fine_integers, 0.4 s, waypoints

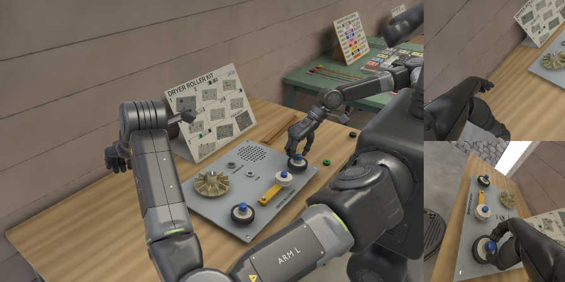R 345 -243 89, 1 1 -100, 46 89 1, 30, tips 14 24 124, 23 68 125, 7 69 125, -10 42 58, -22 40 53. L 437 379 305, 0 0 -100, -97 25 0, 96, tips 15 12 123, 21 -106 124, 4 -106 125, -13 -107 122, -28 -104 102. Base. Camera -80 734 774, 55 -65 -52, -76 -65 -1
34490,-24282,8857,7353,30468,204,3002,1377,2366,12418,2336,6844,12534,679,6892,12508,-1018,4242,5790,-2182,4014,5253,43750,37889,30502,19244,-24788,35,9600,1507,1200,12308,2108,-10566,12423,400,-10619,12530,-1252,-10690,12154,-2812,-10437,10222,0,0,0

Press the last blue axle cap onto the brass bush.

34726,-24787,10366,7488,30439,201,3329,1497,2238,12417,2388,7072,12533,627,7140,12510,-1017,4035,6467,-2083,3900,5826,43744,37917,30481,19248,-24792,50,9600,1507,1200,12308,2108,-10565,12424,400,-10618,12530,-1252,-10691,12154,-2812,-10437,10222,13,-15,-2
